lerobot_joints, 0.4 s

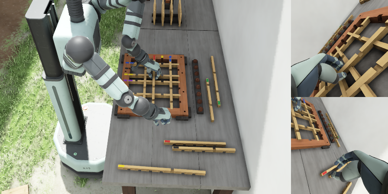R joints 165 33 -33 113 -19 -20 -61, 441 -396 151, 1 2 -100, 90 43 1, 17, tips 12 24 105, 20 54 106, 5 54 106, -9 34 56. L joints 121 -12 54 121 63 25 42, 408 -14 34, 3 -3 -100, -100 -2 -3, 7, tips 12 -31 104, 21 -50 105, 5 -50 105, -8 -36 47. Torso joints 637. Base. Camera 397 -1126 1160, -2 65 -76, 100 4 1
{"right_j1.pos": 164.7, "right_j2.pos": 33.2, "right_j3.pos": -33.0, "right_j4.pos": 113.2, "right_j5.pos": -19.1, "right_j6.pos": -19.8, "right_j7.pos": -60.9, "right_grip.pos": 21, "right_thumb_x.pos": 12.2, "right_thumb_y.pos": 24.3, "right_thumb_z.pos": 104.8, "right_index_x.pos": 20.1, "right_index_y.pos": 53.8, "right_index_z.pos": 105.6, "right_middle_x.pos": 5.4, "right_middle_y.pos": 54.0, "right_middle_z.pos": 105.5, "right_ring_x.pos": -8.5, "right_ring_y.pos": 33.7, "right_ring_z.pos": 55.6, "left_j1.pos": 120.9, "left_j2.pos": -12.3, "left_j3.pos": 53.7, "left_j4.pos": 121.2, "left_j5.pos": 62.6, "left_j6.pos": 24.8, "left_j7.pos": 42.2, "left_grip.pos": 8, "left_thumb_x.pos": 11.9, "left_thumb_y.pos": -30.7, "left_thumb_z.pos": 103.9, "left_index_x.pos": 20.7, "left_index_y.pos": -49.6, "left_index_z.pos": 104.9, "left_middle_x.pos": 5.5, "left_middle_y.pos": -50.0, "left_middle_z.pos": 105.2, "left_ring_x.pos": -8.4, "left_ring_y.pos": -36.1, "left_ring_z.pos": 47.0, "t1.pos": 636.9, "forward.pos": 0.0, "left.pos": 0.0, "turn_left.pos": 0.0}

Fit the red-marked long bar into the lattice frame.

{"right_j1.pos": 164.7, "right_j2.pos": 33.2, "right_j3.pos": -33.0, "right_j4.pos": 113.3, "right_j5.pos": -19.1, "right_j6.pos": -19.8, "right_j7.pos": -60.9, "right_grip.pos": 21, "right_thumb_x.pos": 12.4, "right_thumb_y.pos": 24.3, "right_thumb_z.pos": 104.9, "right_index_x.pos": 19.6, "right_index_y.pos": 53.9, "right_index_z.pos": 105.5, "right_middle_x.pos": 5.4, "right_middle_y.pos": 54.0, "right_middle_z.pos": 105.5, "right_ring_x.pos": -8.5, "right_ring_y.pos": 34.0, "right_ring_z.pos": 55.2, "left_j1.pos": 119.7, "left_j2.pos": -12.9, "left_j3.pos": 52.7, "left_j4.pos": 120.7, "left_j5.pos": 62.4, "left_j6.pos": 25.9, "left_j7.pos": 42.5, "left_grip.pos": 0, "left_thumb_x.pos": 13.0, "left_thumb_y.pos": -46.6, "left_thumb_z.pos": 97.9, "left_index_x.pos": 17.7, "left_index_y.pos": -40.6, "left_index_z.pos": 100.9, "left_middle_x.pos": 4.4, "left_middle_y.pos": -42.0, "left_middle_z.pos": 101.2, "left_ring_x.pos": -8.4, "left_ring_y.pos": -36.1, "left_ring_z.pos": 46.9, "t1.pos": 637.0, "forward.pos": -0.1, "left.pos": 0.0, "turn_left.pos": 0.0}
